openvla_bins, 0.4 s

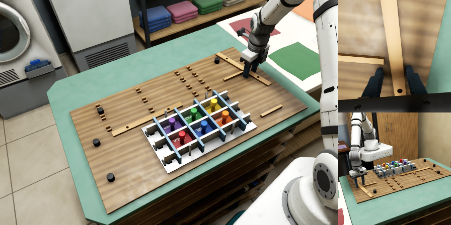R 334 -167 1027, 5 63 77, 78 -51 37, 40. Base. Camera 719, -5 -64 -77

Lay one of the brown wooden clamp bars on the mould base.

131 126 129 128 124 124 23 128 128 128
